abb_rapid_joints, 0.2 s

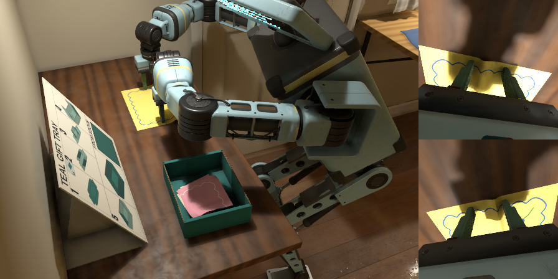R joints 128 50 -93 98 91 -89 -59, 553 -278 13, 0 0 -100, -96 -29 0, 53. L joints 129 1 -94 84 93 -87 10, 487 -72 13, 0 0 -100, 96 29 0, 53. Torso joints 265. Base. Camera 473 998 823, -8 -76 -65, -100 9 2
T_ROB_R: MoveAbsJ [127.6,49.5,-92.8,97.7,90.9,-88.7,-58.6], vmax, fine, tool0;
T_ROB_R: g_MoveTo 52.8;
T_ROB_L: MoveAbsJ [128.8,1.0,-93.8,84.1,93.5,-86.7,9.6], vmax, fine, tool0;
T_ROB_L: g_MoveTo 53.1;
Set_torso [265.5];
Set_base [0.0,0.0,0.0];

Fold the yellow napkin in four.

T_ROB_R: MoveAbsJ [127.4,49.5,-92.9,97.7,90.7,-88.5,-58.6], vmax, fine, tool0;
T_ROB_R: g_MoveTo 49.8;
T_ROB_L: MoveAbsJ [128.6,1.0,-94.0,84.0,93.3,-86.5,9.4], vmax, fine, tool0;
T_ROB_L: g_MoveTo 50.1;
Set_base [-0.1,0.1,0.0];
